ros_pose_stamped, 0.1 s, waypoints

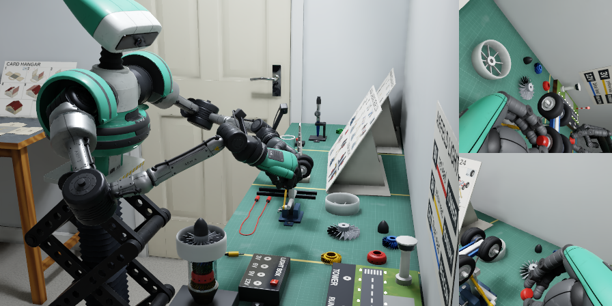R 568 -143 150, -1 50 -87, 97 22 12, 6, tips 14 34 124, 25 58 126, 7 52 124, -10 43 58, -22 41 53. L 532 41 150, 0 -100 6, -85 3 52, 8, tips 14 -34 125, 24 -59 126, 6 -56 125, -10 -42 57, -21 -41 52. Base. Camera 777 -1403 617, -25 92 -29, 97 26 -2
right_pose: {position: {x: 0.5679, y: -0.1429, z: 0.1499}, orientation: {x: -0.589, y: -0.766, z: -0.204, w: 0.160}}
right_gripper: {position: 0.0063}
right_thumb: {thumb_x: 0.0143, thumb_y: 0.0341, thumb_z: 0.1245}
right_index: {index_x: 0.0245, index_y: 0.0583, index_z: 0.1259}
right_middle: {middle_x: 0.0066, middle_y: 0.0524, middle_z: 0.1241}
right_ring: {ring_x: -0.0104, ring_y: 0.0426, ring_z: 0.0579}
right_little: {little_x: -0.0220, little_y: 0.0408, little_z: 0.0528}
left_pose: {position: {x: 0.5322, y: 0.0414, z: 0.1502}, orientation: {x: 0.599, y: -0.336, z: 0.356, w: 0.634}}
left_gripper: {position: 0.0084}
left_thumb: {thumb_x: 0.0144, thumb_y: -0.0340, thumb_z: 0.1248}
left_index: {index_x: 0.0240, index_y: -0.0589, index_z: 0.1259}
left_middle: {middle_x: 0.0060, middle_y: -0.0559, middle_z: 0.1253}
left_ring: {ring_x: -0.0104, ring_y: -0.0421, ring_z: 0.0575}
left_little: {little_x: -0.0214, little_y: -0.0407, little_z: 0.0524}
base: {forward: 0.0000, left: 0.0000, turn_left: 0.000}

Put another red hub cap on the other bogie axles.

right_pose: {position: {x: 0.5679, y: -0.1429, z: 0.1498}, orientation: {x: -0.589, y: -0.766, z: -0.202, w: 0.159}}
right_gripper: {position: 0.0000}
right_thumb: {thumb_x: 0.0167, thumb_y: 0.0418, thumb_z: 0.1223}
right_index: {index_x: 0.0229, index_y: 0.0517, index_z: 0.1240}
right_middle: {middle_x: 0.0065, middle_y: 0.0525, middle_z: 0.1247}
right_ring: {ring_x: -0.0106, ring_y: 0.0418, ring_z: 0.0585}
right_little: {little_x: -0.0215, little_y: 0.0409, little_z: 0.0538}
left_pose: {position: {x: 0.5323, y: 0.0418, z: 0.1498}, orientation: {x: 0.604, y: -0.332, z: 0.356, w: 0.632}}
left_gripper: {position: 0.0160}
left_thumb: {thumb_x: 0.0143, thumb_y: -0.0297, thumb_z: 0.1249}
left_index: {index_x: 0.0236, index_y: -0.0632, index_z: 0.1260}
left_middle: {middle_x: 0.0060, middle_y: -0.0607, middle_z: 0.1252}
left_ring: {ring_x: -0.0097, ring_y: -0.0424, ring_z: 0.0580}
left_little: {little_x: -0.0208, little_y: -0.0407, little_z: 0.0524}
base: {forward: 0.0000, left: 0.0001, turn_left: 0.001}
